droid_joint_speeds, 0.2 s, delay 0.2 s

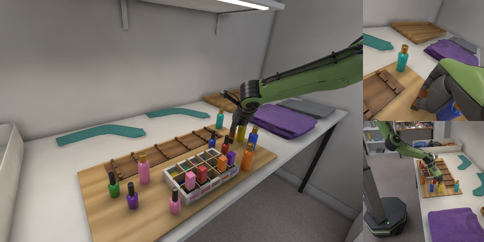R joints -12 40 68 -60 120, 294 -596 87, 22 -9 -97, -32 -95 1, 6, tips 15 32 124, 15 62 125, 7 43 70, -10 41 62. Torso joints 920. Base. Camera 340 46 418, 24 -86 -45, -96 -28 3

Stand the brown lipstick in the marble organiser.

[-0.15, 0.18, 0.53, -0.16, -0.23, 1.00, 0.000, 0.000, 0.000, 0.000, 0.000, 0.000, 0.000, 0.000, -0.009, 0.000, 0.005, -0.008, 0.000, 0.000, 0.000, 0.00]
